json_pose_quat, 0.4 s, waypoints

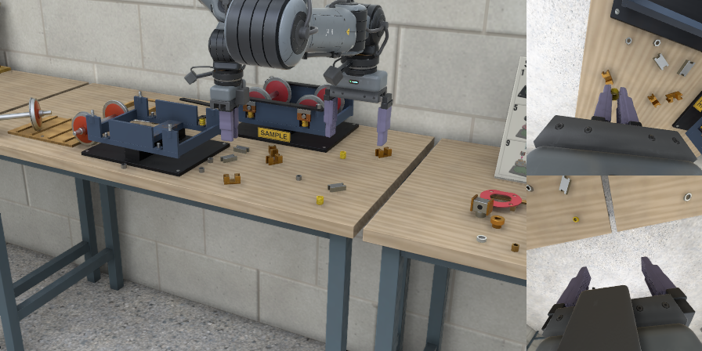R 160 -247 210, 0 0 -100, 0 -100 0, 94. L 275 107 115, 0 0 -100, 99 11 0, 14. Base. Camera -992 -671 638, 81 44 -39, 48 -88 0
{"right": {"position": [0.160, -0.247, 0.210], "rotation": [0.001, -1.000, 0.002, -0.001], "gripper": 0.094}, "left": {"position": [0.275, 0.107, 0.115], "rotation": [0.000, 0.667, 0.745, -0.002], "gripper": 0.014}, "base": [0.000, 0.000, 0.000]}

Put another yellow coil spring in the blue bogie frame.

{"right": {"position": [0.160, -0.247, 0.211]}, "left": {"position": [0.257, 0.251, 0.153], "rotation": [0.001, 0.694, 0.720, -0.003], "gripper": 0.011}}
